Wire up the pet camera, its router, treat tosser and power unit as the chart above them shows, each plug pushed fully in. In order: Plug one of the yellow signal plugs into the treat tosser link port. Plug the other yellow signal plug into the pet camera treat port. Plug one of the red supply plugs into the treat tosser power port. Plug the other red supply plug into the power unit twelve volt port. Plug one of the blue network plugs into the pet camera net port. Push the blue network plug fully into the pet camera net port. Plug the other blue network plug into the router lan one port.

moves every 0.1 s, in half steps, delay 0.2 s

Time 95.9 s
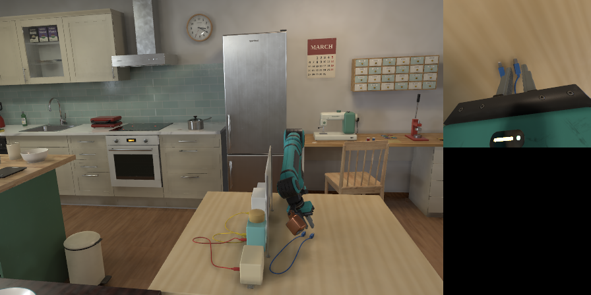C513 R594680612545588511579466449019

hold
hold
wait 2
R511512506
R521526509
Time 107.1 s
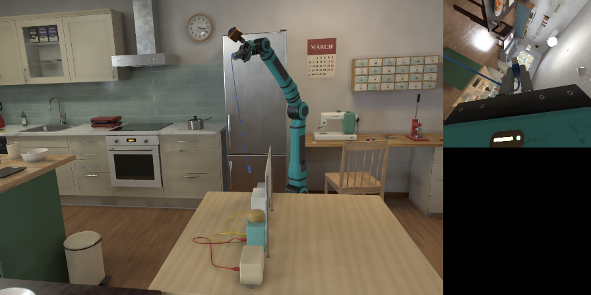C513 R519481730428526436526424441014

hold
hold
hold
hold
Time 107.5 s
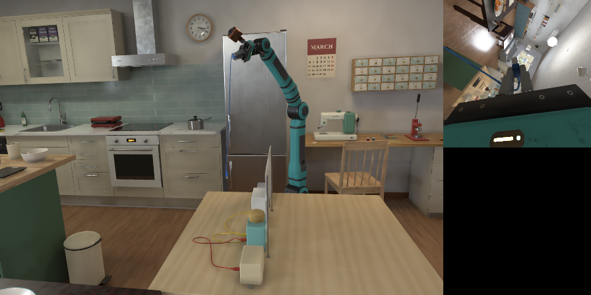C513 R519481729428526436526424441014

R502518500
R500540498
R500568498505500495500
R499586496512500488500
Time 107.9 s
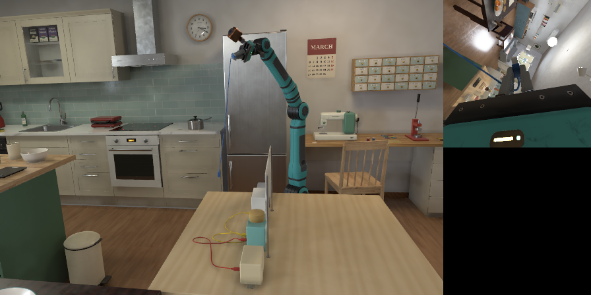C513 R518482729428526436526424441014

R497598496519500480500
R495604495523500475500
R494606493524500473500
R495604491525500472500
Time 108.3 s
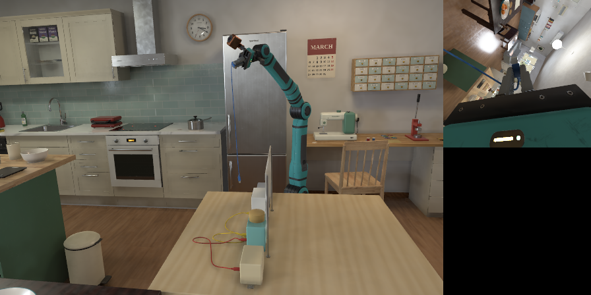C513 R518496728430535438521426436014

R493602471520498473500
R487596447515496475500
R479582411506492481500
R474568385498490485500
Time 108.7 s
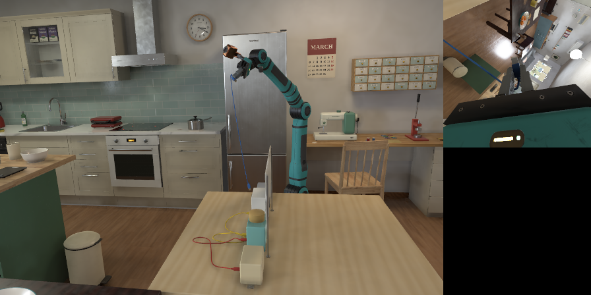C513 R517512726436551442511432428014

R473556367489490490500
R471552364486488493500
R472550362485488495500
R471552365485488495500
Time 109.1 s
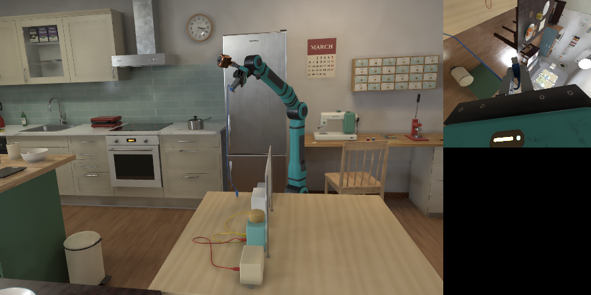C513 R512526706444557439508431428014

R471558364486488494500
R470564367487488495500
R469570372489488494500
R469578375491488493500
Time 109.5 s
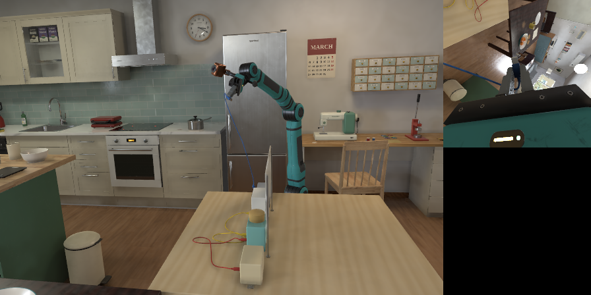C513 R507535684451554432510426434014

R468586382493490492500
R468594388495490491500
R470604400500490490500
R471616412505490487500
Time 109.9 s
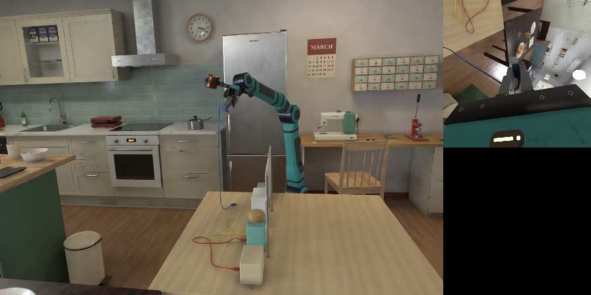C513 R501548663457553427511422438014

R471626431510490481500
R471636447518492479500
R473642466522492477500
R478646483527494476500
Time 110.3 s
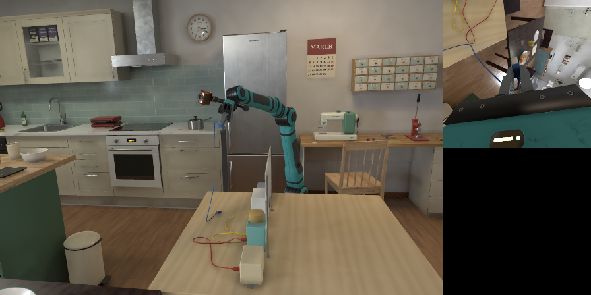C513 R496568649466558426508424436014

R481648500530494472500
R485650513534496469500
R486650522539496467500
R486648529544496464500
